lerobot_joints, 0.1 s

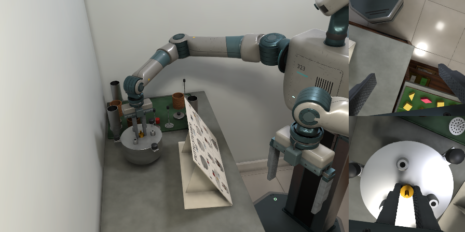R joints 75 67 -84 90 -96 82 127, 588 -520 129, 0 0 -100, -97 24 0, 25. L joints 114 47 -96 109 -71 96 -118, 548 251 398, 0 0 -100, 0 100 0, 128. Torso joints 754. Base. Camera 1094 558 1050, -44 -69 -58, -82 57 -5
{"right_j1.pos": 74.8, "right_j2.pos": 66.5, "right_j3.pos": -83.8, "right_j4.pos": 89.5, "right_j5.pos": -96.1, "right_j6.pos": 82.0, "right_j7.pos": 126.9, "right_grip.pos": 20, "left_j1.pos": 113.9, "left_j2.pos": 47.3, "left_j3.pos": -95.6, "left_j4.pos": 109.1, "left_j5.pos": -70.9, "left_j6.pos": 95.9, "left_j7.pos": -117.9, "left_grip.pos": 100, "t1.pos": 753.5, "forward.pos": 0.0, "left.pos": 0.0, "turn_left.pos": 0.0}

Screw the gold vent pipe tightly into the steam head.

{"right_j1.pos": 75.1, "right_j2.pos": 66.4, "right_j3.pos": -84.0, "right_j4.pos": 89.4, "right_j5.pos": -96.0, "right_j6.pos": 82.2, "right_j7.pos": 116.2, "right_grip.pos": 0, "left_j1.pos": 113.9, "left_j2.pos": 47.2, "left_j3.pos": -95.6, "left_j4.pos": 109.1, "left_j5.pos": -70.9, "left_j6.pos": 95.9, "left_j7.pos": -117.9, "left_grip.pos": 100, "t1.pos": 753.5, "forward.pos": 0.0, "left.pos": 0.0, "turn_left.pos": 0.0}
